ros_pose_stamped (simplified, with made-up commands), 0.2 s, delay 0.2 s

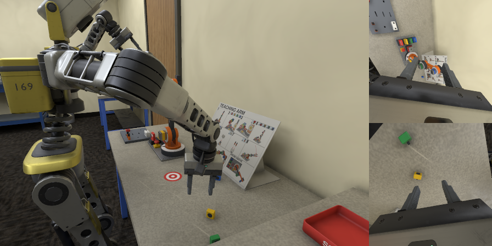R 388 -342 840, -3 11 -99, -92 37 7, 56. L 343 311 1264, 64 0 -77, 72 -33 61, 60. Base. Camera 114 -858 1242, 38 88 -29, 92 -40 -1
right_pose: {position: {x: 0.3879, y: -0.3418, z: 0.8403}, orientation: {x: -0.557, y: 0.829, z: 0.056, w: 0.018}}
right_gripper: {position: 0.0555}
left_pose: {position: {x: 0.3428, y: 0.3108, z: 1.2642}, orientation: {x: 0.766, y: 0.545, z: 0.277, w: 0.198}}
left_gripper: {position: 0.0599}
base: {forward: 0.0000, left: 0.0000, turn_left: 0.000}

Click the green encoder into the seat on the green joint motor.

right_pose: {position: {x: 0.3768, y: -0.4413, z: 0.8035}, orientation: {x: -0.651, y: 0.752, z: -0.066, w: -0.076}}
left_pose: {position: {x: 0.3430, y: 0.3109, z: 1.2642}, orientation: {x: 0.766, y: 0.545, z: 0.277, w: 0.198}}
base: {forward: -0.0001, left: 0.0000, turn_left: 0.000}
